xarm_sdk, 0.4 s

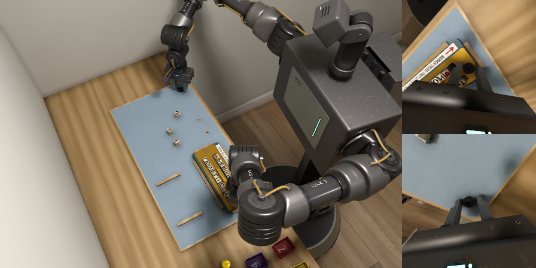R 402 -450 847, 0 0 -100, 76 -65 0, 36. L 377 104 869, 0 0 -100, 67 74 0, 31. Base. Camera 655 539 2061, -18 -51 -84, -94 34 -1
right.set_servo_cartesian([402.1, -450.1, 847.3, -180.0, -0.1, 49.6])
right.set_gripper_position(280)
left.set_servo_cartesian([376.7, 104.3, 869.0, -180.0, 0.0, 137.8])
left.set_gripper_position(238)
base.move(0.0, 0.0, 0.0)

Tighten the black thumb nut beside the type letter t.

right.set_servo_cartesian([402.2, -449.8, 845.0, -180.1, 0.0, 49.5])
left.set_servo_cartesian([376.7, 104.3, 869.2, -180.0, 0.1, 137.8])
